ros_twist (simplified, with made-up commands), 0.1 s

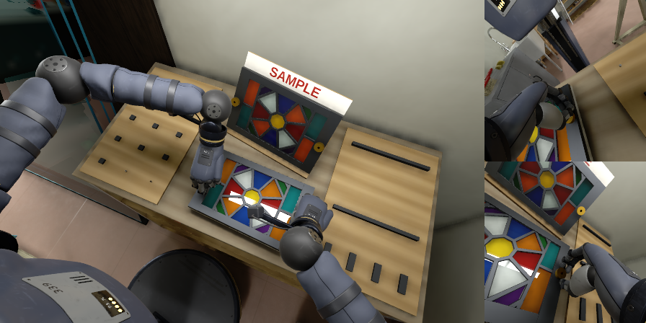R 467 -223 46, 1 0 -100, 100 2 1, 16, tips 8 31 123, 24 65 125, 6 61 124, -10 40 61, -21 40 56. L 422 42 43, -1 0 -100, 96 28 -1, 0, tips 28 -49 117, 23 -63 125, 6 -62 124, -10 -40 61, -21 -39 55. Base. Camera 270 -194 708, 34 25 -91, 54 -84 -3

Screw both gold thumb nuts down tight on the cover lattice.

right_twist: {linear: {x: -0.003, y: 0.005, z: -0.005}, angular: {x: -0.01, y: 0.01, z: 1.46}}
right_gripper: {position: 0.034}
right_thumb: {thumb_x: 0.014, thumb_y: -0.013, thumb_z: 0.002}
right_index: {index_x: 0.000, index_y: 0.000, index_z: 0.000}
right_middle: {middle_x: 0.000, middle_y: 0.015, middle_z: -0.001}
right_ring: {ring_x: 0.000, ring_y: 0.000, ring_z: 0.000}
right_little: {little_x: 0.002, little_y: -0.001, little_z: 0.012}
left_twist: {linear: {x: -0.005, y: 0.003, z: 0.000}, angular: {x: 0.01, y: -0.03, z: 1.46}}
left_gripper: {position: 0.038}
left_thumb: {thumb_x: -0.026, thumb_y: 0.057, thumb_z: 0.002}
left_index: {index_x: 0.000, index_y: 0.000, index_z: 0.000}
left_middle: {middle_x: 0.000, middle_y: 0.000, middle_z: 0.000}
left_ring: {ring_x: 0.000, ring_y: 0.000, ring_z: 0.000}
left_little: {little_x: 0.000, little_y: 0.000, little_z: 0.000}
cmd_vel: {linear: {x: -0.001, y: 0.000}, angular: {z: 0.01}}
